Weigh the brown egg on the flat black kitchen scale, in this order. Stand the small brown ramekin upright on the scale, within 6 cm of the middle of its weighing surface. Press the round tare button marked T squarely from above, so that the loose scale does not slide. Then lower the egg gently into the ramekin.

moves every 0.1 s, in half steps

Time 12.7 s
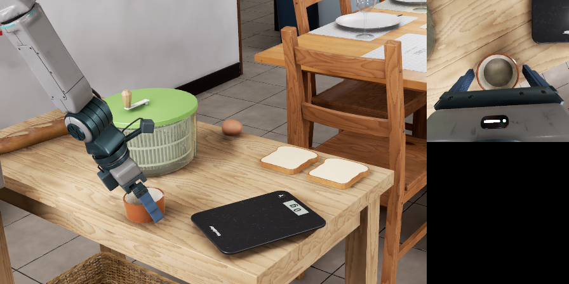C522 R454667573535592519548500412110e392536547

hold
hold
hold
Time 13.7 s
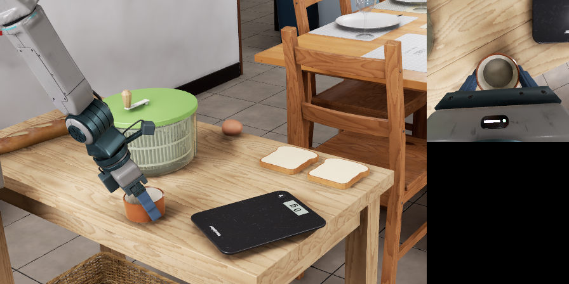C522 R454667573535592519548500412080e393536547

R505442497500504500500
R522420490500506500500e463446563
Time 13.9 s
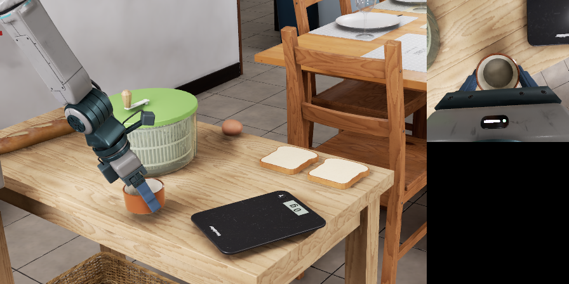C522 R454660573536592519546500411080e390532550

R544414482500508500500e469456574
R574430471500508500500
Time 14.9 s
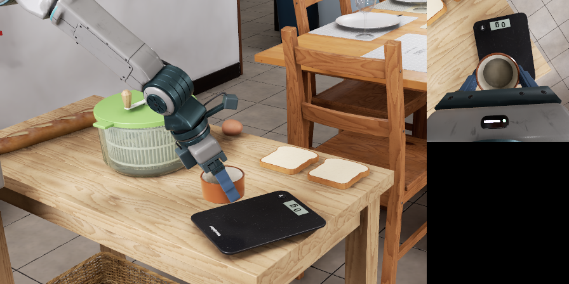C522 R496650555538592514536500407080e402545565

R523540488
R508526496
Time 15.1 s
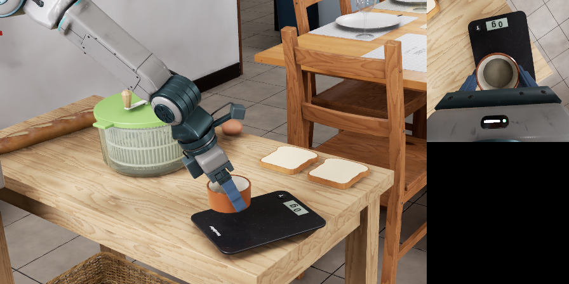C522 R498655554537592514535500406080e405550564

hold
R498500499
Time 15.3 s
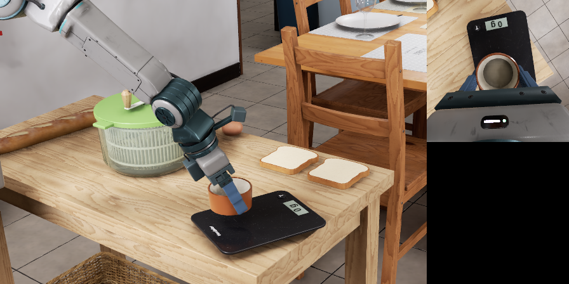C522 R498655554538592514535500406080e406551564

hold
hold
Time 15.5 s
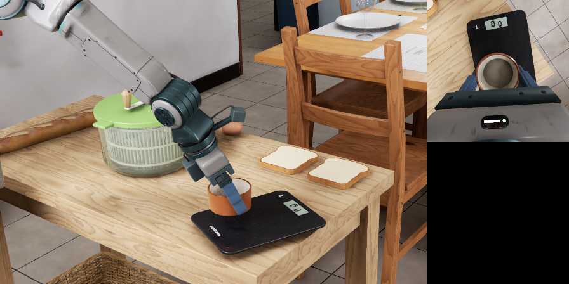C522 R498655554538592514535500406080e405551564

hold
R500512500
R498528499
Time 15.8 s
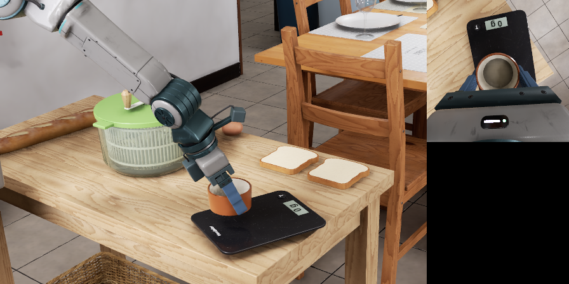C522 R498656554538592514535500406080e406551564

R498536499
R498530499
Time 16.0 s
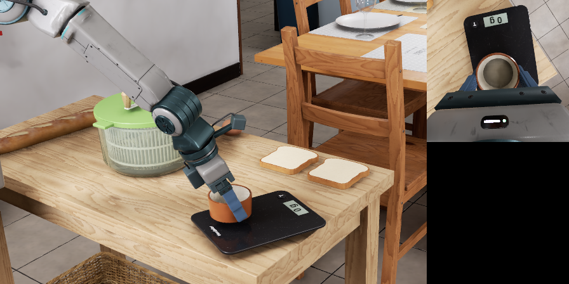C522 R497660553537592514535500406080e407553563

R500520500
R500514500
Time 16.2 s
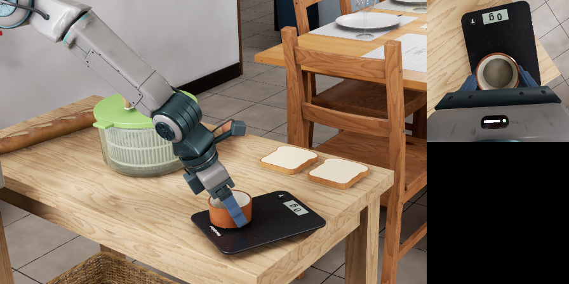C522 R497662553538592514535500406080e407555563

R500508500
hold
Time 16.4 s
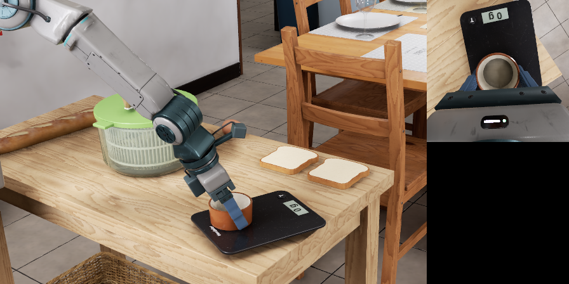C522 R498663553538592514535500406080e408555562

hold
R497502500500500500525
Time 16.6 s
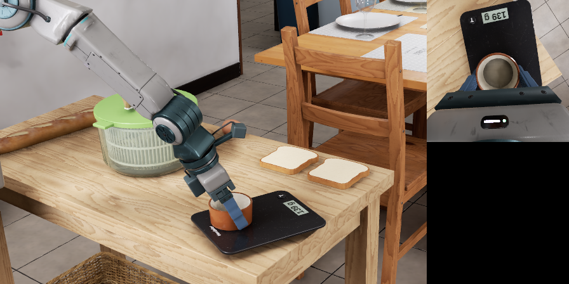C522 R498663553538592514535500406080e408555563

hold
R500500500
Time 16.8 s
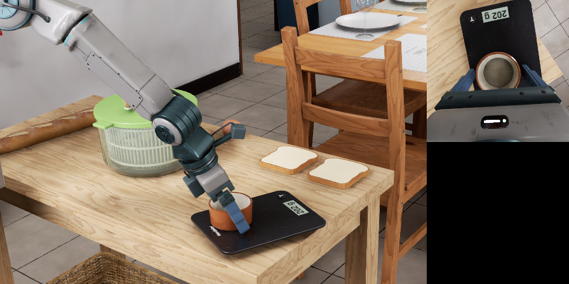C522 R497663554538592514535500406105e408555563

hold
R498484499
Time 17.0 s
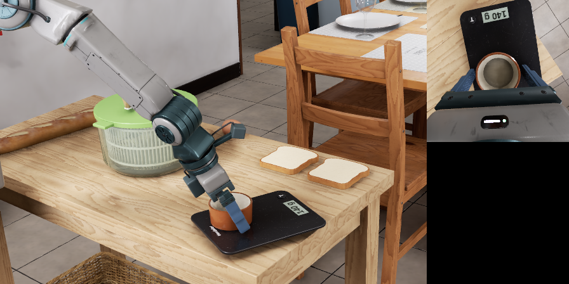C522 R497663554538592514535500406105e408555563

R494456498
R493432496
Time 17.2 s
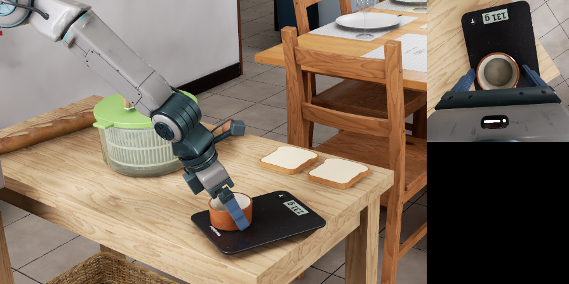C522 R497662553538592514535500406105e407553563

R490424497
R491442498
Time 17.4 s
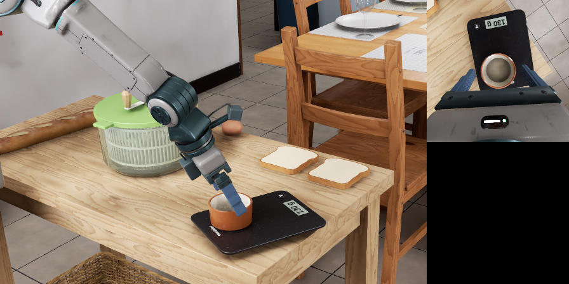C522 R496652553538591514535500406105e404548564

R496468499
hold
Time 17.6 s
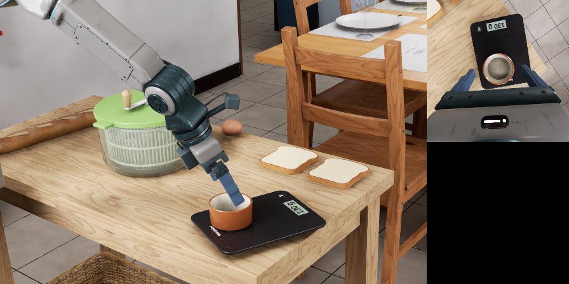C522 R495648553538591514535500406105e402546564

hold
hold
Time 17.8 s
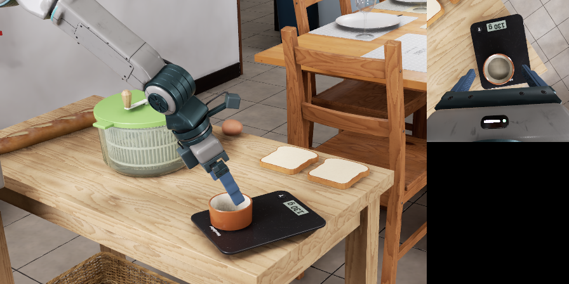C522 R496648553538592514535500406105e403546564

R521498518500502503460
R546500539499506504460
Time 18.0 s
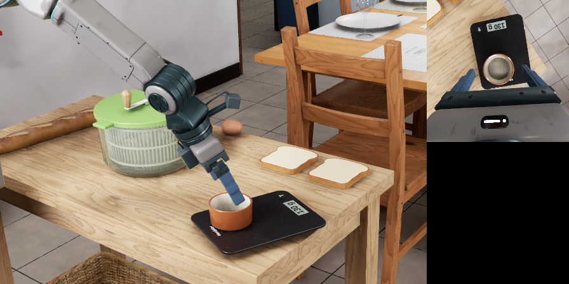C522 R497648553537592514534500406094e403547565

R568502562499508504460
R575502569499508504460
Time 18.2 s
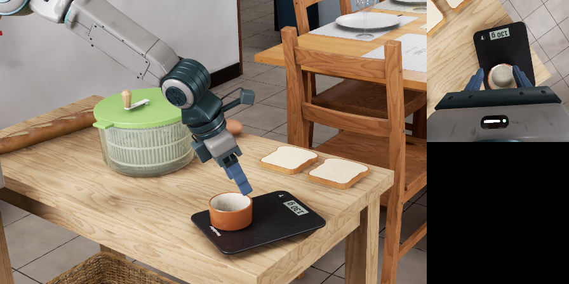C522 R503649559536593512532500405060e406552570

R581500568499510504460e540598552
R578506566498510506471e539616544
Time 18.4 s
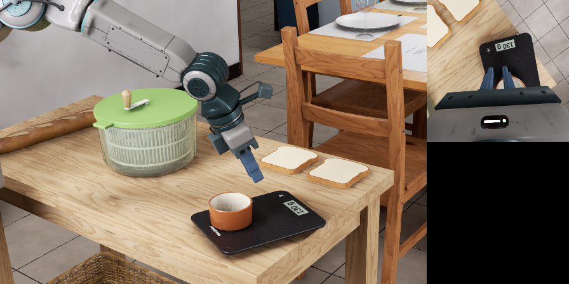C522 R509648564535593511530500405020e410562575

R566524561e535622524
R551538548499504502500
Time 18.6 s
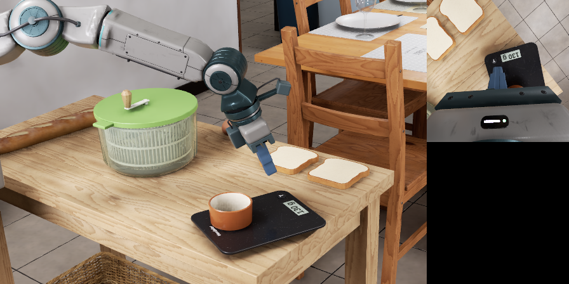C522 R518650572533594509526500403000e414574579

R531552526
R517554511
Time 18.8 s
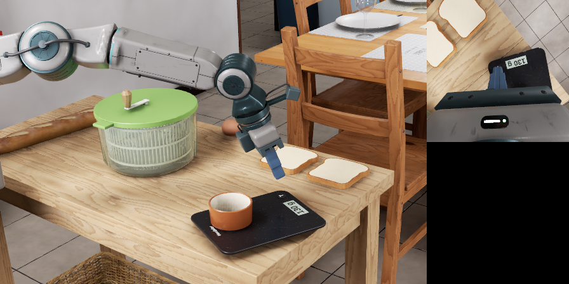C522 R522655576532594508525500403000e416585577

R506546502
R502536501
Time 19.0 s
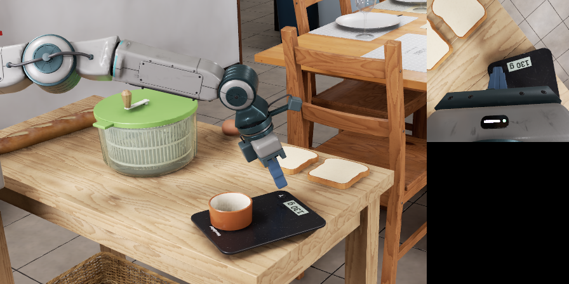C522 R523660576533594508525500403000e417590577

R500528500
R500522500
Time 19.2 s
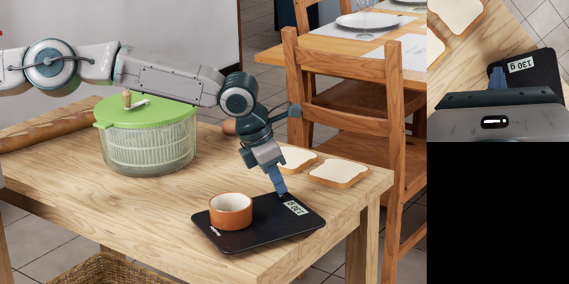C522 R523664576533594508525500403000e417591577

R501514498
R501512498
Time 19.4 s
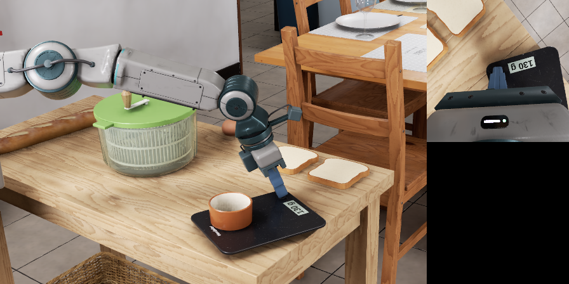C522 R523665576533594508525500403000e417592576

hold
R501508498
